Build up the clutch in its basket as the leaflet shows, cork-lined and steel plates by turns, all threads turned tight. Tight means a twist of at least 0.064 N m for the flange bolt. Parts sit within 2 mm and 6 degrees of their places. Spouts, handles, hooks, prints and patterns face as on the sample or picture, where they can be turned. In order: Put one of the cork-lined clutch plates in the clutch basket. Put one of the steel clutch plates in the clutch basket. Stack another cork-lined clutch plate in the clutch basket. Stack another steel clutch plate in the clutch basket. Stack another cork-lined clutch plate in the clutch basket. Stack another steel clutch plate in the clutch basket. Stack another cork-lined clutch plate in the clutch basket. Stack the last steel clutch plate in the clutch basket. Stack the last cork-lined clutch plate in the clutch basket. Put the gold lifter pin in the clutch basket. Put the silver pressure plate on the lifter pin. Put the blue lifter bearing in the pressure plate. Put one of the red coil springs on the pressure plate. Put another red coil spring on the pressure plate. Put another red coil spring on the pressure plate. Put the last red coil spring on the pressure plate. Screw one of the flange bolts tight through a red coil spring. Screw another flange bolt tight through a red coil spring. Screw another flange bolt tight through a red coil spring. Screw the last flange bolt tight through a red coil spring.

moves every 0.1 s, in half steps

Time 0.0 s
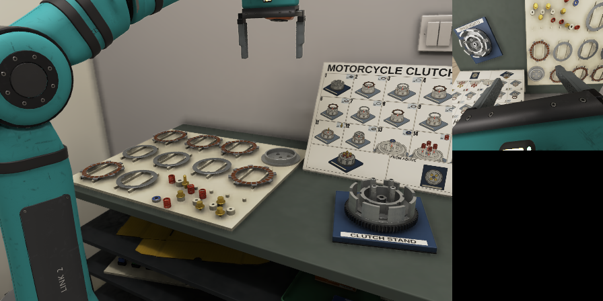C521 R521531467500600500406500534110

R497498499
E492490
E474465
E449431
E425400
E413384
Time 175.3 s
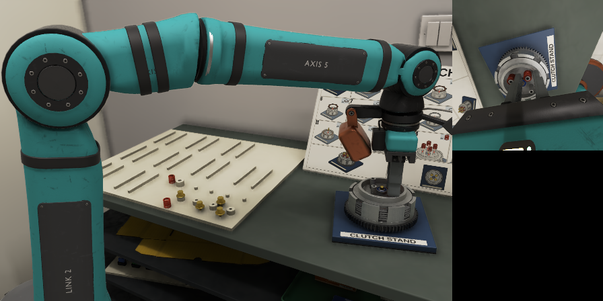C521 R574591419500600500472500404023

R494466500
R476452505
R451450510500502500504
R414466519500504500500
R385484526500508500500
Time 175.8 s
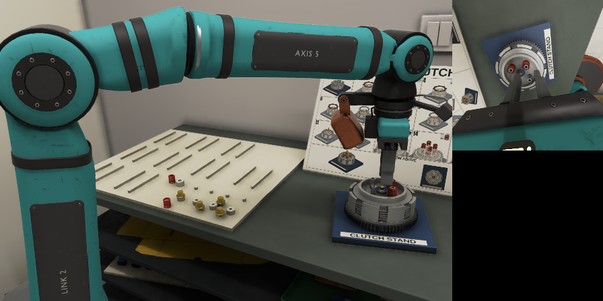C521 R569585421500600500471500404027

R363500531500510500500
R353506533500510500500
R351510532500510500500
R348512533500510500500
R348512533500510500500
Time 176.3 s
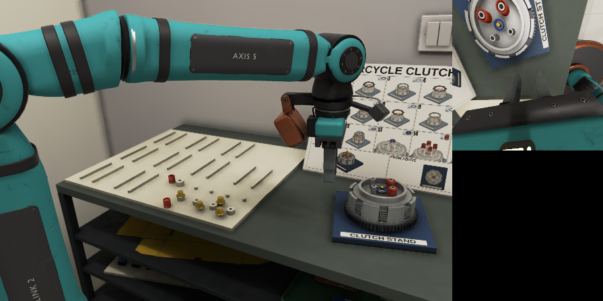C521 R542586427500600500465500406027

R348512533500510500500
R348510533501510502500
R349512533503510501500
R349512533503510501500
R349512533503510501500
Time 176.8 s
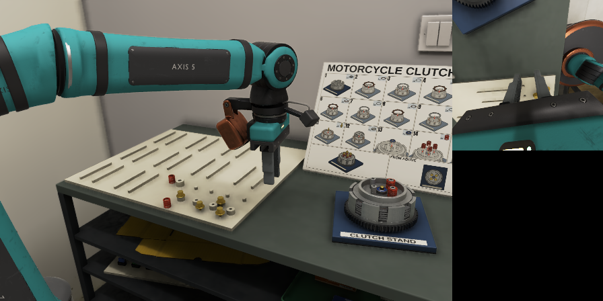C521 R514588434501600500459500409027

R348512533501510502500
R350512533501510502500
R349512533501510502500
R351512532501510502500
R350514532501510502500
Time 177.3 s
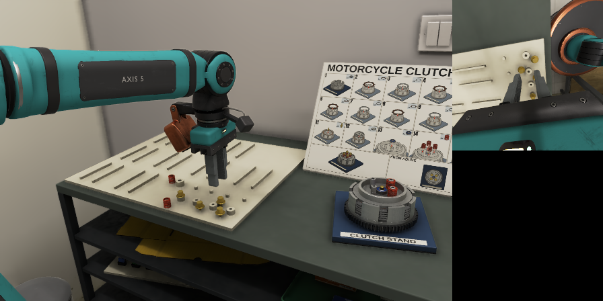C521 R486591440501600500453500412027

R354516533501510502500
R368526530501508502500
R385536524501508502500
R415538517
R442532512501504502500
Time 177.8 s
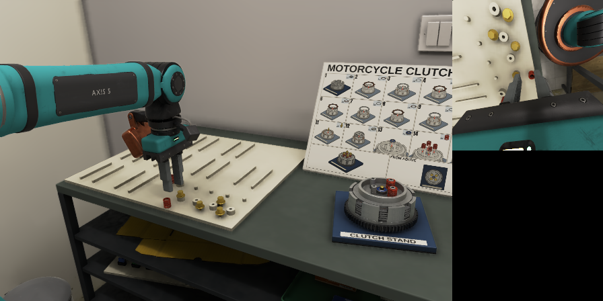C521 R462597445501600500448500415027

R467520508
hold
hold
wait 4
R501500497
R502500499
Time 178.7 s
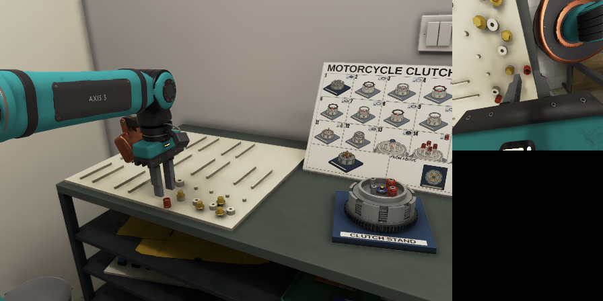C521 R458599447500600500447500415027

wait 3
R501498497
hold
hold
R499506498
R499514498
R499522498
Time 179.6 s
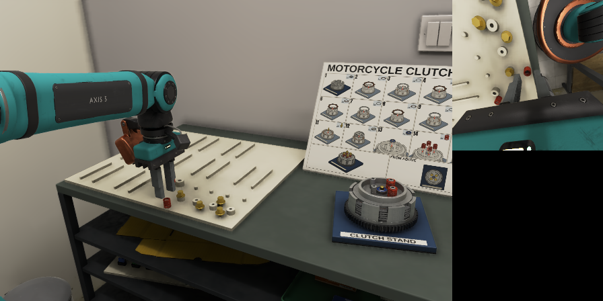C521 R458601446500600500447500415027

R500526500
R500526500
R500522500
R499516498
hold
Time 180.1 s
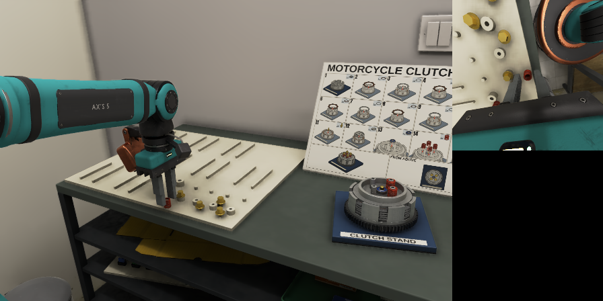C521 R458605447500600500447500415027

hold
hold
R500498500500500500473
hold
hold
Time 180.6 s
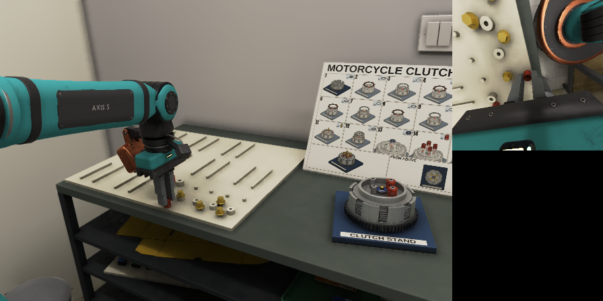C521 R458605447500600500447500415017

hold
R501496497
R501482497
R499468498
R499458498
R499458498
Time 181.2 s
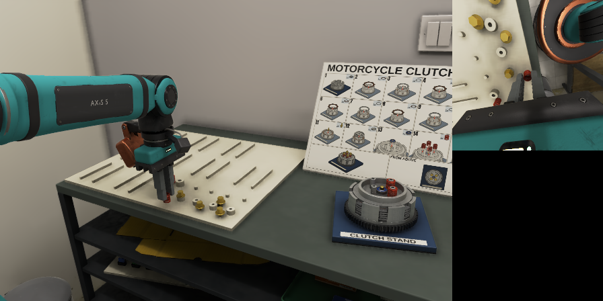C521 R458601447500600500447500415017

R499468498
hold
hold
hold
hold
R511488498
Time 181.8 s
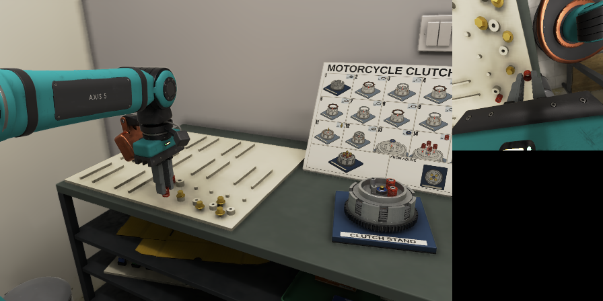C521 R458598447500600500447500415017

R525474494500498500500
R553452491500496500500
R580436485500492500500
R609432483500492500500
R628438480500490500500
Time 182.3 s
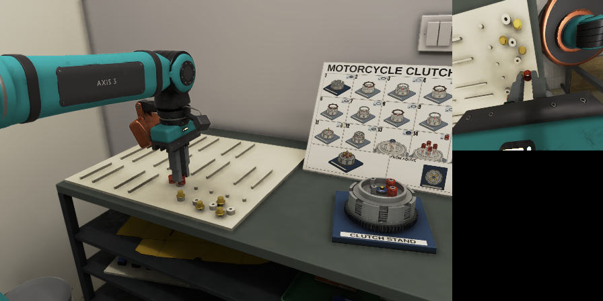C521 R470589445499600500450500413017

R639454477499490498500
R646468475499490498500
R652480474499490498500
R653486473499490498500
R655490474499488498500
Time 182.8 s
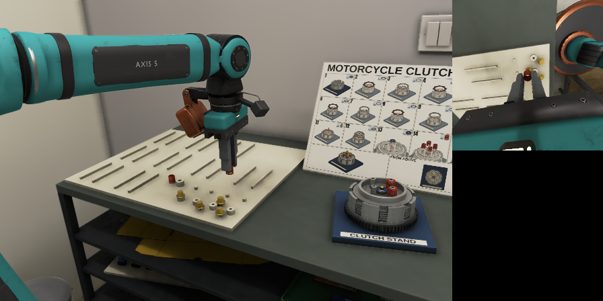C521 R498584441499600500456500410017

R654492473499488498500
R653492473499488498500
R655492473499490498500
R654490474498490496500
R654490474498490496500
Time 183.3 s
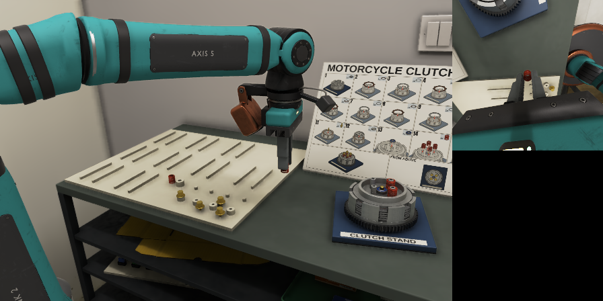C521 R527582436499600500463500407017

R654490474499488498500
R653490474499488498500
R652492477499488498500
R647492477499490498500
R632498478499492498500
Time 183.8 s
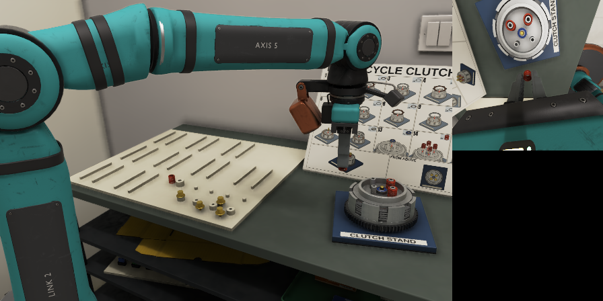C521 R556581432499600500470500405017

R610504481501492497500
R574514487
R541520492
R515518496
hold
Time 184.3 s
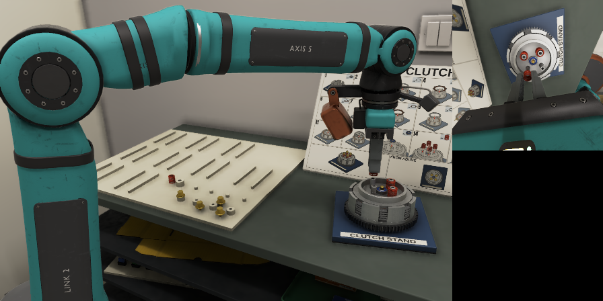C521 R568584430500600500472500404017

R499502498
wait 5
R496496499
hold
hold
R498498499
R498502499
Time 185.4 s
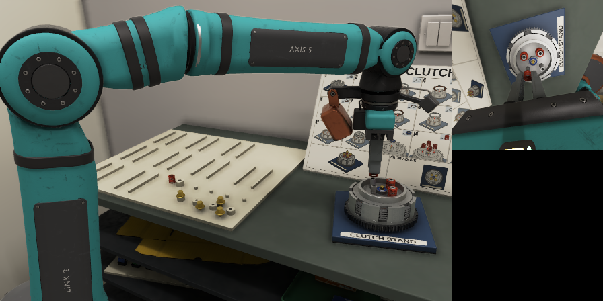C521 R568584430500600500472500404017

R498504499
R498508499
R498508499
R498510499
R498510499
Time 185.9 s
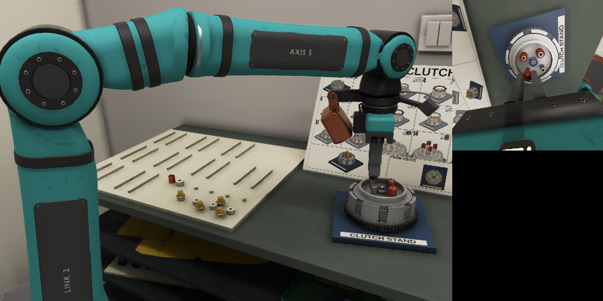C521 R568586430500600500472500404017

R496512499
R496512499
R496512499
R498512499
R498510501
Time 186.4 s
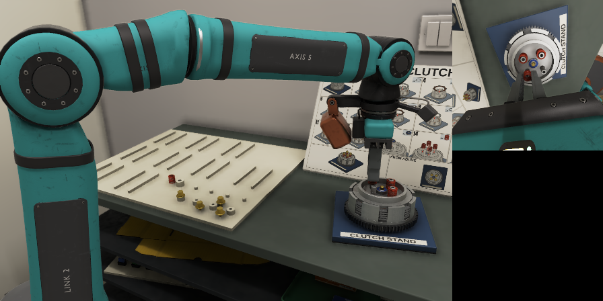C521 R568589430500600500472500404017

R498510501
R498508501
R498506499
R498504499
R498500499500500500510
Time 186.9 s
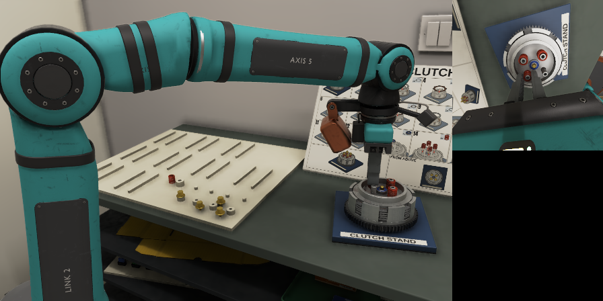C521 R568591430500600500472500404017

R498498499500500500507
hold
hold
R498498499
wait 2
R498482499
R494466500
R475452507500502500500
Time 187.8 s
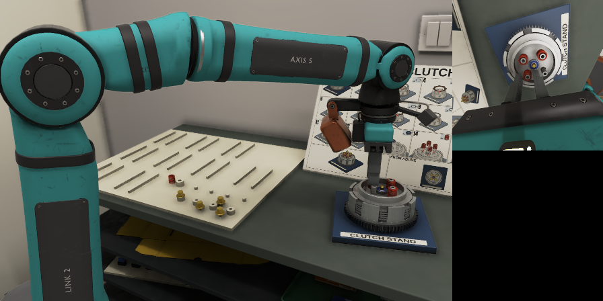C521 R568590430500600500472500404024

R451450518500504500504
R416466535500506500500
R389486547500508500500
R370502554500508500500
R359508557500510500500
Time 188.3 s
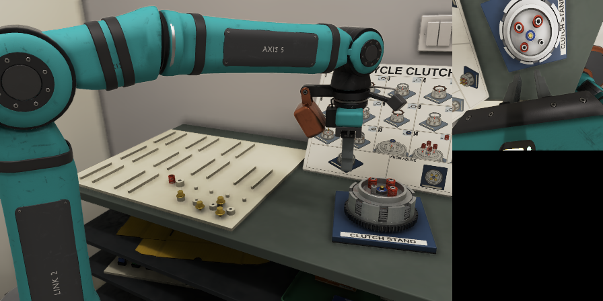C521 R553584436500600500469500405028

R357510557500510500500
R355510558501510502500
R356512560501510502500
R354512561501510502500
R354512561503510501500
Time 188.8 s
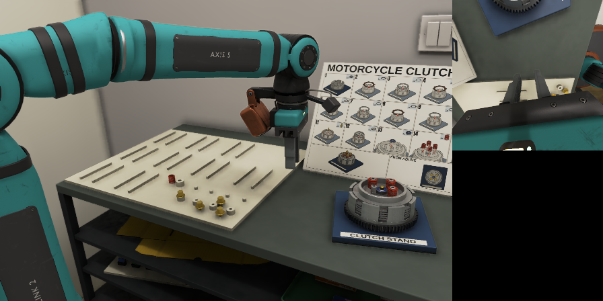C521 R527587448500600499463500407028

R353512559503510501500
R353512559503510501500
R353512559501510502500
R354512561501510502500
R353512560501510502500
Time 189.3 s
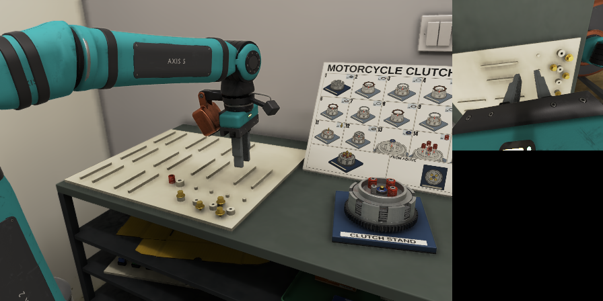C521 R500589459501600500457500410028

R355512559501510502500
R355512559501510502500
R355514559501510502500
R357516560501510502500
R370528553501510502500
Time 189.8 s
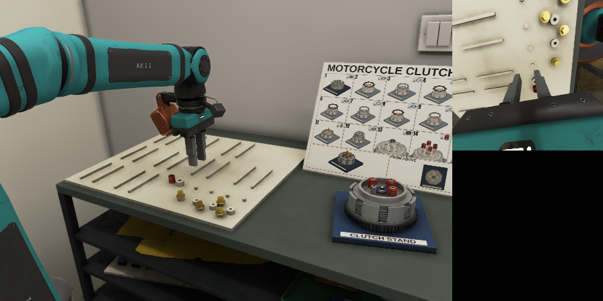C521 R473592471501600500451500413028

R389538547501508502500
R418540534501506502500
R443532522
R468520513
R484510505
